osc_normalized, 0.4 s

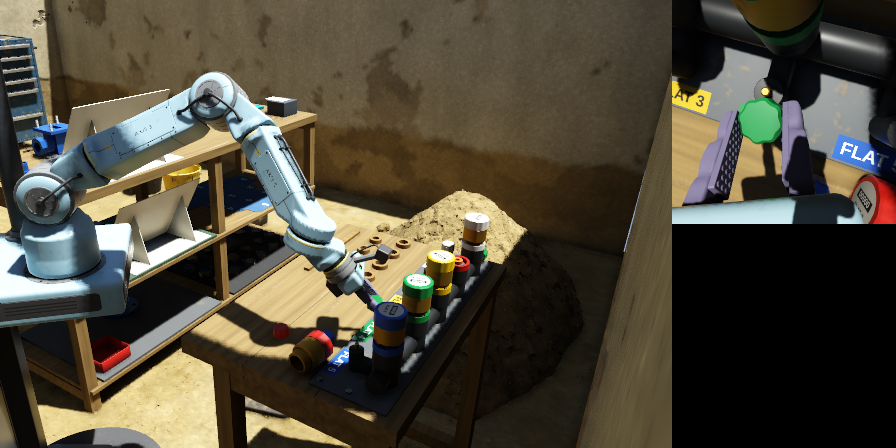R 667 -334 91, 62 -21 -76, -32 -95 0, 31. Base. Camera 341 -1201 674, 25 88 -41, 97 -26 3

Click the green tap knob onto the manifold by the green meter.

[0.036, -0.012, -0.007, 0.001, 0.000, -0.006, 0.37, 0.000, 0.000, 0.000]
